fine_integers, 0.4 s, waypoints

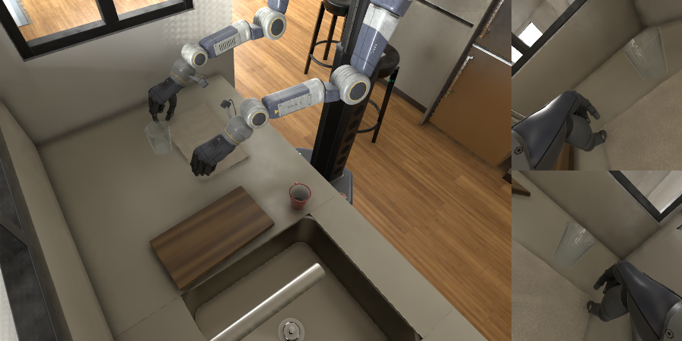R 679 -132 986, 27 2 -96, 96 9 27, 13, tips 15 27 125, 15 67 125, 6 44 74, -10 41 66, -22 40 59. L 676 142 988, 28 -2 -96, -96 6 -28, 13, tips 15 -27 124, 16 -67 126, 6 -43 74, -10 -40 66, -21 -39 59. Camera 911 728 1795, -36 -49 -79, -82 57 2
67889,-13208,98648,19816,21682,3008,1339,1478,2693,12454,1505,6693,12531,647,4370,7435,-989,4077,6559,-2190,3955,5883,67560,14215,98839,-20057,21415,-3047,1287,1524,-2718,12433,1554,-6663,12556,633,-4349,7377,-966,-4011,6632,-2144,-3943,5917

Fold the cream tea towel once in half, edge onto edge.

67319,-13218,101922,19808,21673,3025,1325,1463,2710,12453,1476,6704,12521,641,4398,7414,-989,3983,6621,-2131,3957,5936,67005,14280,102173,-20058,21414,-3052,1258,1513,-2666,12455,1497,-6690,12569,629,-4362,7430,-979,-4024,6550,-2112,-3948,5904
